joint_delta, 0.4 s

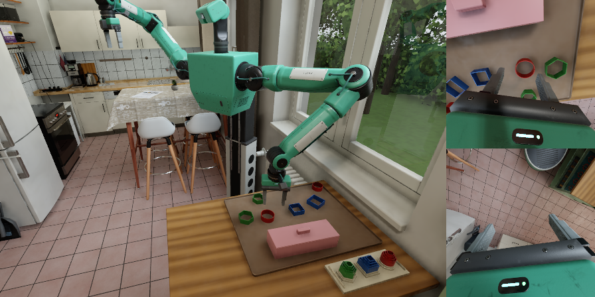R joints 5 128 23 103 -45 104 -154, 397 -420 709, 0 0 -100, 0 100 0, 110. L joints 6 96 -53 122 -114 48 73, 302 498 123, 0 0 -100, 56 -83 0, 64. Torso joints 853. Base. Camera 996 850 757, -66 -60 -45, -66 75 -2

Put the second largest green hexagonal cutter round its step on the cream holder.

L466444469612314558602500 B500500500
